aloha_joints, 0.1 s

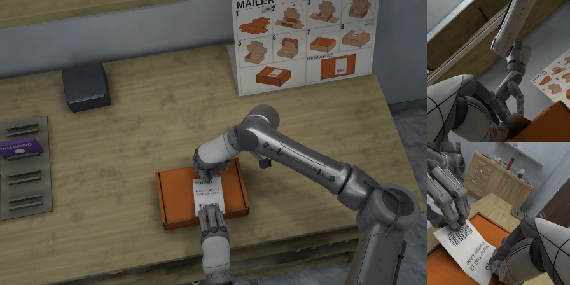R joints 50 50 -51 96 105 -63 -48, 599 -141 87, -10 14 -98, -1 99 14, 0, tips 19 51 131, 24 58 136, 6 49 132, -11 54 131. L joints 22 5 -75 108 103 84 -109, 493 -128 100, 90 2 -43, -43 6 -90, 5, tips 17 -42 133, 24 -62 135, 7 -63 134, -11 -57 130. Torso joints 754. Base. Camera 162 -68 1298, 40 -8 -91, -20 -98 0
[0.384, 0.089, -1.313, 1.892, 1.795, 1.461, -1.905, 0.04, 0.017, -0.042, 0.133, 0.024, -0.062, 0.135, 0.007, -0.063, 0.134, -0.011, -0.057, 0.130, 0.867, 0.867, -0.898, 1.677, 1.833, -1.099, -0.839, 0.00, 0.019, 0.051, 0.131, 0.024, 0.058, 0.136, 0.006, 0.049, 0.132, -0.011, 0.054, 0.131, 0.754, 0.000, 0.000, 0.000]

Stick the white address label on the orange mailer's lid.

[0.370, 0.198, -1.299, 2.038, 1.819, 1.461, -1.942, 0.02, 0.018, -0.044, 0.132, 0.024, -0.063, 0.135, 0.007, -0.064, 0.134, -0.011, -0.057, 0.130, 0.864, 0.859, -0.904, 1.662, 1.830, -1.101, -0.846, 0.00, 0.020, 0.054, 0.129, 0.024, 0.049, 0.133, 0.006, 0.051, 0.134, -0.012, 0.056, 0.131, 0.755, 0.000, 0.000, 0.000]
